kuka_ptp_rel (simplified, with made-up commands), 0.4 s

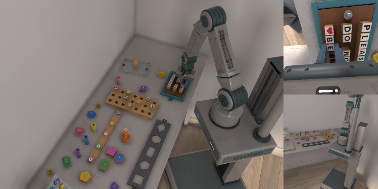R joints 72 35 -4 133 10 13 -139, 150 -346 40, 0 0 -100, 81 -59 0, 18. Torso joints 576. Base. Camera 772 821 1413, -19 -63 -75, -97 24 5

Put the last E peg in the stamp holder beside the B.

GRIP(32.6)
